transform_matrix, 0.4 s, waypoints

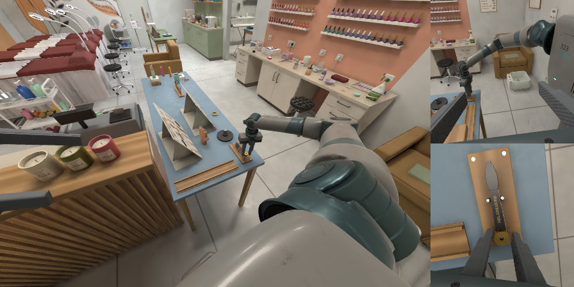R 476 -575 61, 0 0 -100, -50 -86 0, 33. L 399 76 576, -31 -88 -35, -95 29 10, 128. Base. Camera 119 -50 779, 55 -42 -72, -60 -80 0
right matrix: 0.864 -0.503 -0.002 0.476 -0.503 -0.864 0.004 -0.575 -0.004 -0.002 -1.000 0.061; gripper: 0.033
left matrix: -0.016 -0.952 -0.307 0.399 -0.364 0.292 -0.885 0.076 0.931 0.097 -0.351 0.576; gripper: 0.128
base: 0.000 0.000 0.000

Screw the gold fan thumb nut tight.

right matrix: 0.878 -0.479 0.000 0.477 -0.479 -0.878 0.006 -0.575 -0.003 -0.005 -1.000 0.060; gripper: 0.016
left matrix: -0.017 -0.952 -0.307 0.399 -0.362 0.292 -0.885 0.075 0.932 0.096 -0.350 0.576
base: 0.000 0.001 -0.001
